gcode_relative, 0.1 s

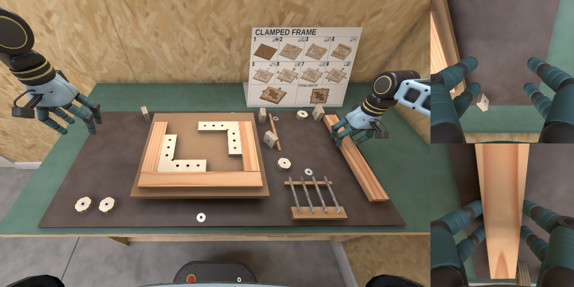R 527 -460 41, 0 0 -100, -3 100 0, 39, tips 19 -27 130, 19 28 131, -19 28 131, -19 -27 130. L 449 346 197, 0 0 -100, 0 100 0, 57, tips 19 37 131, 19 -36 131, -19 -37 131, -19 36 131. Base. Head 0 52. Camera 129 -1 528, 61 0 -79, 0 -100 0

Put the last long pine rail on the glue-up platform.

T1 G91 G1 X4.2 Y19.5 Z9.2 A0.0 B-0.1 C3.5 S23.6
T1 M100 (middle) 0.0 1.1 0.0
T2 G91 G1 X0.0 Y0.0 Z0.0 A0.0 B0.0 C0.0 S57.4
